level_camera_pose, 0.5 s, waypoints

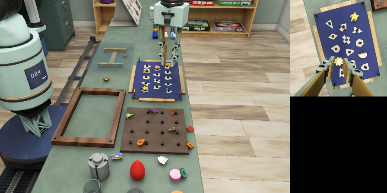R 102 512 961, 0 100 -3, -91 1 42, 28. Base. Camera 589, 0 60 80, 100 0 0
R526628490500600497409501542028 B500500500

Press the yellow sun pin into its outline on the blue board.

R526632493500600499409500542000
